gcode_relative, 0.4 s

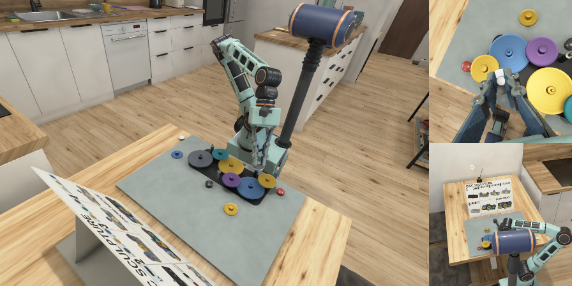R 336 139 865, 42 27 -87, 53 -85 -1, 15. Base. Camera 931 282 1372, -69 -38 -61, -54 84 9

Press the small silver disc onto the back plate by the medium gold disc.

G91 G1 X-0.1 Y0.2 Z-9.1 A0.0 B0.0 C0.0 S0.0
